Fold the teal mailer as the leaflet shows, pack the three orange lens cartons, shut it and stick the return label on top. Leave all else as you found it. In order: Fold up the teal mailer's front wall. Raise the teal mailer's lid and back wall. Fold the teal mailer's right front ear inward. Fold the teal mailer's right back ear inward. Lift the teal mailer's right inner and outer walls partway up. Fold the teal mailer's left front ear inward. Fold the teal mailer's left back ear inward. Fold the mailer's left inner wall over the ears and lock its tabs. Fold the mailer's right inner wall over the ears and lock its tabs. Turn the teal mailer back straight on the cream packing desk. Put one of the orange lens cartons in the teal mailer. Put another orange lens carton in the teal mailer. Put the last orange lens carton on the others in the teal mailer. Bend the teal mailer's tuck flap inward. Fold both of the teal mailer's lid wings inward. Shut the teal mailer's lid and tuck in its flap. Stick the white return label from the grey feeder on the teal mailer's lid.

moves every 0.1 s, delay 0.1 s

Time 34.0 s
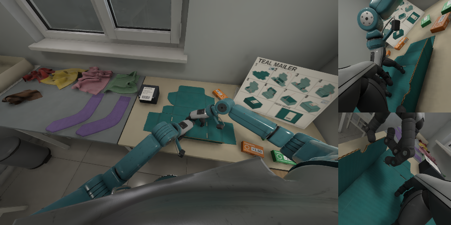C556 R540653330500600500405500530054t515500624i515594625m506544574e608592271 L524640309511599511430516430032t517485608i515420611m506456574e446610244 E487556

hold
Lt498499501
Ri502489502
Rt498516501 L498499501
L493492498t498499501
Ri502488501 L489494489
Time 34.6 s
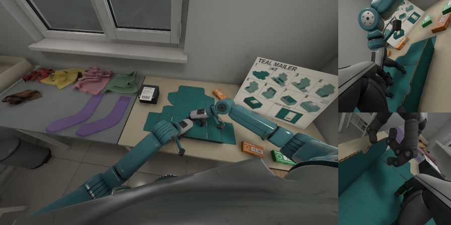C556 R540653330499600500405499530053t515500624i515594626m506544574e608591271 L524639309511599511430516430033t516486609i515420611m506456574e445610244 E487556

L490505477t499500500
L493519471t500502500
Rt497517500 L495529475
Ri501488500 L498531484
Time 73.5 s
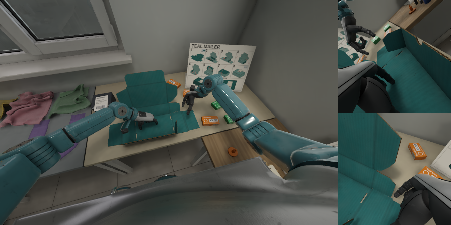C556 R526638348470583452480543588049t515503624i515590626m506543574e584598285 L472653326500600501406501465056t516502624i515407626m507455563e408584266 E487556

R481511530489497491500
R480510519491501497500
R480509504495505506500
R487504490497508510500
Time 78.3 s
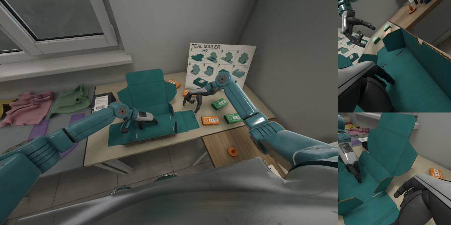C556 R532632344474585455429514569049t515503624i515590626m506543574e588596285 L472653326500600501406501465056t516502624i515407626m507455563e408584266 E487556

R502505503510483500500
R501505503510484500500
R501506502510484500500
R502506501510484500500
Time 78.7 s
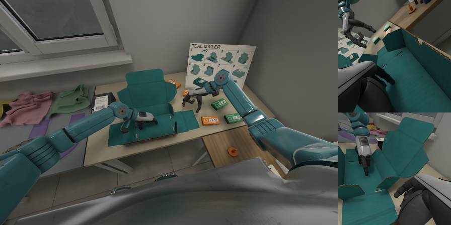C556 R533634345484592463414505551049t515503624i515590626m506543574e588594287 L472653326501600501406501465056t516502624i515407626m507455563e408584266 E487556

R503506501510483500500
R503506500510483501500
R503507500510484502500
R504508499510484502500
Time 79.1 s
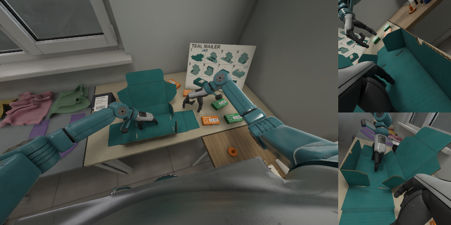C556 R535636346490596474404498530049t515503624i515590626m506543574e588594288 L472653326500600501406501465056t516502624i515407626m507455563e408584265 E487556

R504509499510483502500
R505510498510483502500
R505511497509484503500
R506512496509484504500
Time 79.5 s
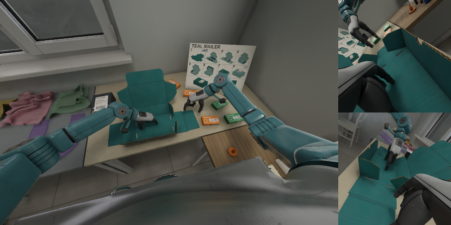C556 R537640345492599485401493508049t515503624i515590626m506543574e588594288 L472653326501600501406501465056t516502624i515407626m507455563e408584265 E487556

R506512495509483505500
R506511495508484504500
R505509497506488503500
R504506499504492502500
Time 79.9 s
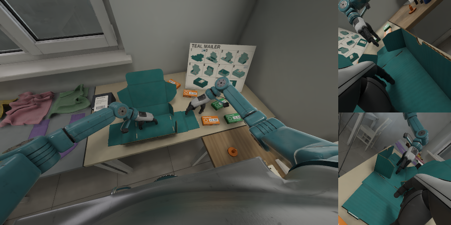C556 R539645343487599496402487482049t515503624i515590626m506543574e589594286 L472653326501600501406501465056t516502624i515407626m507455563e408584266 E487556

R502503500502496501500
hold
hold
R499508500t500502498i500497495 L497513498
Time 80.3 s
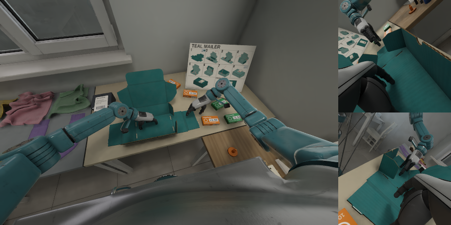C556 R540645343487599497403486478049t515503624i515590626m506543574e589594286 L472653326500600501406501465056t516502624i515407626m507455563e408584266 E487556

R499515500t500506492i500491486 L497515498
R499519499i500496492
R499519500t500503494i500497493
R498518500t500505491i500498495 L497515498
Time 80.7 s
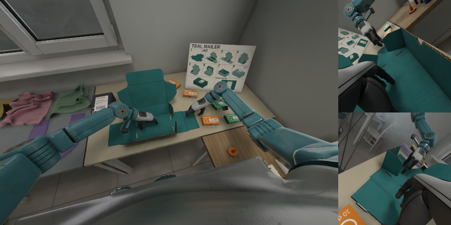C556 R540652342487599497403486479039t516509617i515583615m506543574e587595286 L472653326501600501406501465056t516502624i515407626m507455563e408584266 E487556

R497515500t500506499i500495499m500500499
R495509500t499501497i500500497m500500499
R495505500t499502499i500498499
R494504499t500507498i501494498m500500497
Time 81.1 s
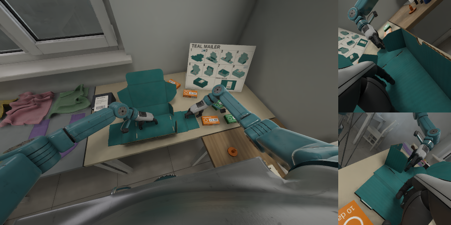C556 R538655342487599498403487479034t515513612i515579611m506543574e585596286 L472653326501600501406501465056t516502624i515407626m507455563e408585266 E487556

R494503500t501511498i501490498
Rt501498498i500503500m500500501
Rt500498497m500500503
Rt500498498
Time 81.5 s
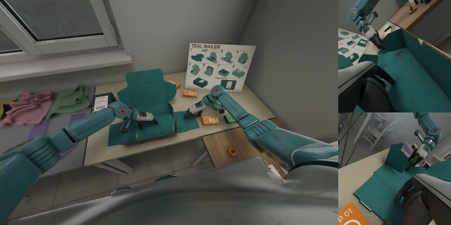C556 R537656342487599497403487478033t515513610i516578611m506543573e585597286 L472653326501600501406501465057t516503624i515408626m507455563e408585266 E487556

hold
hold
R495500500t500501499
R493501499
R493501499
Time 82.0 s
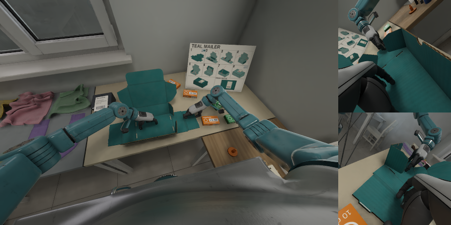C556 R536656341487599497403487479036t515511609i516580611m506544574e584597286 L472653326501600501406501465057t516503624i515408626m507455563e408585266 E487556

Rt501503499
R495499500t501505499
R495498500
R495494500t501506499
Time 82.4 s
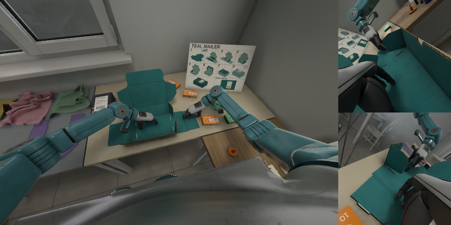C556 R536656341487599498403487479037t516510610i516580611m506544574e584597286 L472653326501600501406501465057t516503624i515408626m507455563e408585266 E487556

R494490499t501506498
R493486499t501507498
R491484498t501507497
R488484498t501507497
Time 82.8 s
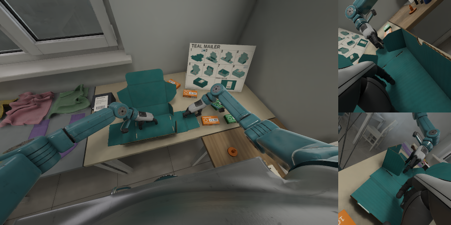C556 R536651341487599498403487479036t516511610i516580611m506544574e586596286 L472653326501600501406501465057t516503624i515408626m507455563e408585266 E487556

R485485497t501507497
R483487496t500507497
R481489495
R480493495
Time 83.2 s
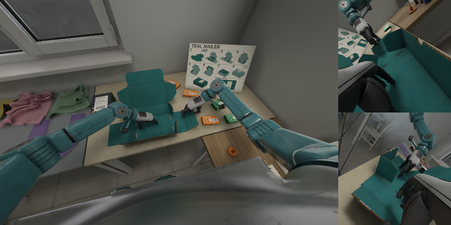C556 R532643341488599498403487479033t517514608i516580611m506544574e586596286 L472653326501600501406501465057t516503624i515408626m507455563e408585266 E487556

R479496495
R480499495t500503500
R482501496t500502501
R489503498t500501502 Lt500488501i501508500
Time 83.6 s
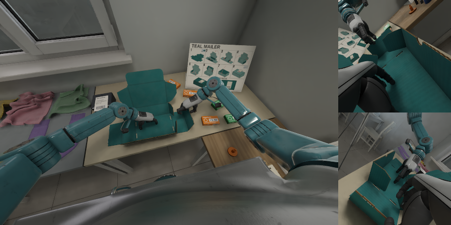C556 R526640339487599498403487479030t516517607i516580611m506544574e585597286 L472653327501600501406501465057t515503624i515408626m507455563e408585266 E487556

Rt500499502
Rt500498503
Rt500497503 Lt499490501i500507501
Rt500496504 Lt499492501i500504501
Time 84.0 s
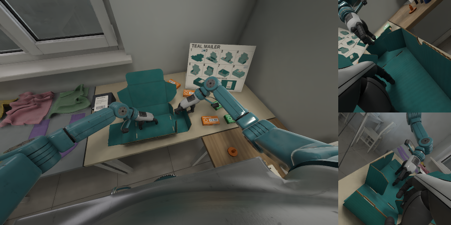C556 R523639339487599498403487479029t516517607i516580611m506544574e584597286 L472653327500600501406501465057t516503624i515407625m507455563e408585266 E487556

Lt499493501i500503501m500501502
Rt500496503 Lt499494500i500502500m500501503
Lt499495500m500501504
Rt500497503 Lm500500504
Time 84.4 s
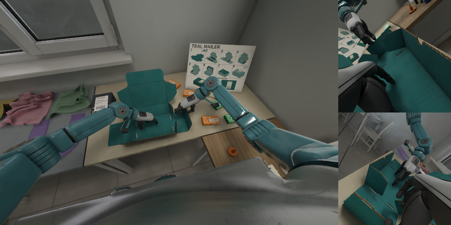C556 R523639339487599498403487479033t516514609i516580611m506544574e584597286 L472653327501600501406501465056t516503624i515407625m507456565e408585266 E487556

L497515498i500501501
Lt499496501m500500503
hold
R500508500499500501500 Li500499500m500500502
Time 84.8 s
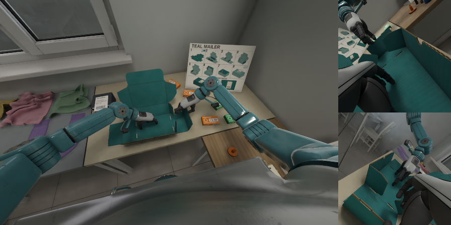C556 R523638339487599498403487479034t516512610i516580611m506544574e584597287 L472653327501600501406501465056t516503624i515408626m507456570e408585266 E487556

R506507501498503503500 Li500500499m500500502
R514506500498506505500 Lt499494501i500502500m500500501
R525506495498507508500 Lm500500499
R533506488498506511500t502501501 Lt499495501i500501501
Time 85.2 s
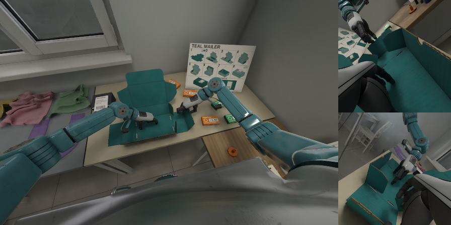C556 R529639338481598498403481485035t515511611i516580611m506544574e589598282 L473653326501600501406501465056t516503624i515408625m507456571e408585266 E487556

R535508482498504513500t502501500
R531511479498502514500t500502498 Lt499496500i499500500
R513517481497500516500 Lt499495500i500501500m500500501
R494522488497499517500 Lt499492501i500504500m500500499
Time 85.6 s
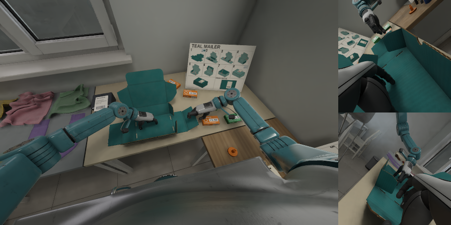C556 R539643329461592496408461490033t516513610i516580611m506544574e596601270 L472653327501600501406501465056t516503624i515407626m507456570e408585266 E487556

R478519496498500515500 Lt499493501i500503500
R471510502499500511500 Lt499494501i500502500
R471503510499500506500 Lt499495501i500501501
R473501516 Li500500501m500500501
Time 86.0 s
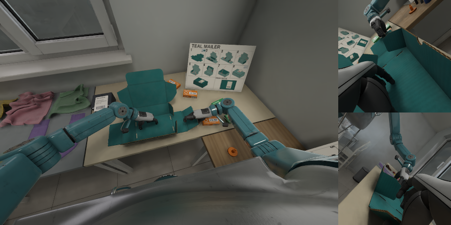C556 R530648328447584494416446490033t516513610i516580611m506544574e589604270 L472653326501600501406501465057t516503624i515407625m507456569e408585266 E487556

R473498519
R473495518 Lt499496501m500500502
R473488510500500496500 Lt499493501i500503500
R473481501501500491500t500501499 Lt499491501i500505500m500500499
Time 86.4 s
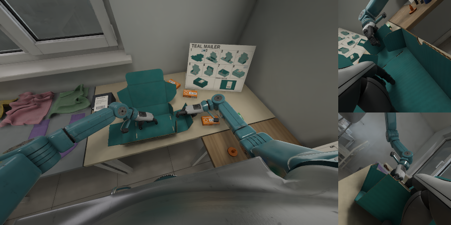C556 R519645335448585494415448491035t517511610i516580611m506544574e581603278 L472653327501600501407501464056t516504624i515409626m507456571e408585266 E487556

R470480492502500487500t498502500 Lt499488501i500506500m500500497
R469485487502500484500t497502500 Lt499489501i500505501
R468492482501500483500 Lt500491501i501503501m500500497
R467498480501500483500t500501501 Lt500492501i501502501
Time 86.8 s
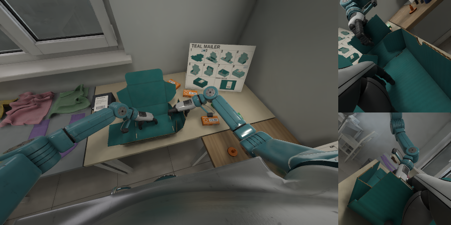C556 R509637331469595497406469489033t513514608i516580611m506544574e581603278 L472653327501600501407501465056t516504624i515408626m507456568e408585266 E487556

R470502483501500487500t502501501 Lt499493501i500501500m500500499
R475501489501500492500 Lm500500501
R485501494500500496500t503501500 Lt499493501i500502500
R493501497 Li500501500
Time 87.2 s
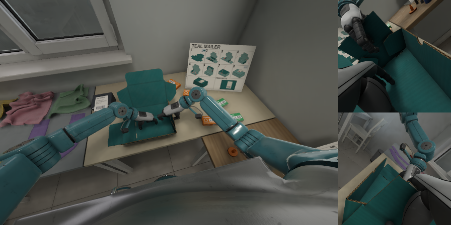C556 R499638326483599499402483489034t513513610i516580611m506544575e576603280 L472653326501600501407501465057t516504624i515408626m507456568e408585266 E487556

Rt504502500 Lt499494501m500500501
R500501499 Li500500501m500500502
R508501501499500502500t504502500m500499499 Lt499495500i500499500
R519501503499500505500t504502499 Lm500500502
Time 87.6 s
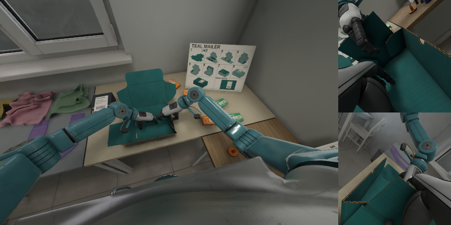C556 R500638327482598498402482488034t515513610i516580611m506544575e577603280 L472653327501600501407501465056t516503624i515408626m507456569e408585266 E487556

R531503508499501507500 Lt499494501i500502500
R538505512499502508500 Li500501500
R539496515499503505500 Lt499495501
R537484515499504500500t499500500 Lt499495501
